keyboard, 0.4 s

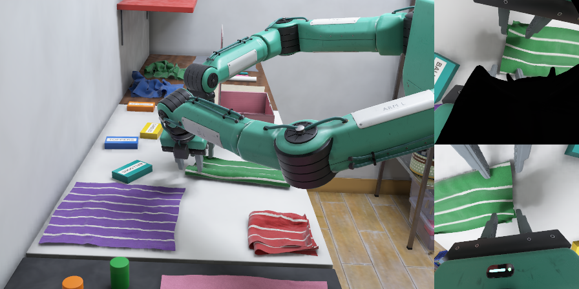R -19 534 1250, 4 100 -3, -97 5 22, 40. L -46 536 1165, 14 89 44, 97 -4 -23, 40. Base. Camera 570, 2 38 93, 100 -4 0

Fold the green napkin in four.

R> f16 s1 L> f12 w1
